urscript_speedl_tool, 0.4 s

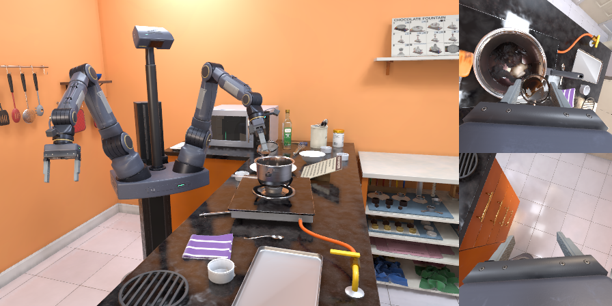R -596 359 1129, 4 91 -42, -99 0 -11, 88. L 143 321 1366, 21 88 -42, -13 -40 -91, 59. Base. Camera 1430, 0 24 97, 100 1 0

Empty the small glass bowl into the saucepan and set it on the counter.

speedl(in_tool([0.000, 0.000, 0.000, 0.00, 0.00, 0.00]), a=5) # right
rq_move(51) # right
speedl(in_tool([0.014, -0.009, -0.002, -0.31, -0.49, -0.31]), a=5) # left
rq_move(130) # left
set_base([0.000, 0.000, 0.000])
